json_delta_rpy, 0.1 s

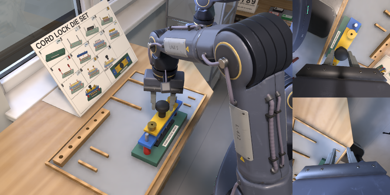R 392 -307 161, 0 0 -100, -81 -59 0, 35. L 395 -6 150, 0 0 -100, 93 37 0, 43. Base. Camera 147 561 740, 35 -65 -67, -88 -47 0

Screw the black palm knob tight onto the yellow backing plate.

{"left": {"position": {"x": 0.5, "y": 0.4, "z": -0.1}, "rotation": {"roll": 0.0, "pitch": -0.1, "yaw": -12.7}, "grip": 0.34}}
